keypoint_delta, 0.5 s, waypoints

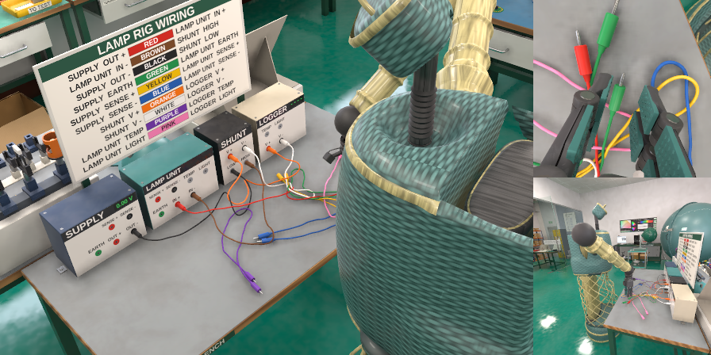R 166 1226 1488, 6 100 0, -8 1 -100, 30. Base. Camera 2064, -5 62 78, 100 8 0

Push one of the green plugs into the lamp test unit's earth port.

R501503500499501499499501499 B500500500
